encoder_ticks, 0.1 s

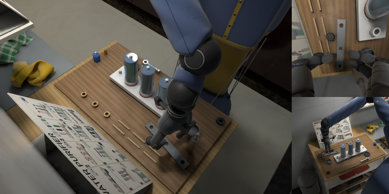R joints 121 1 -127 94 -52 28 18, 757 126 83, -1 0 -100, -96 28 1, 37, tips 0 -31 159, 15 29 160, -15 29 160. Torso joints 574. Camera 1069 230 760, -48 -32 -82, -60 80 4
3421,2059,603,3116,1455,2372,2257,37,0,-31,159,15,29,160,-15,29,160,574

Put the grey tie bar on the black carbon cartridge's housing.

3394,2058,591,3121,1474,2334,2243,37,0,-31,159,15,29,160,-15,29,160,575
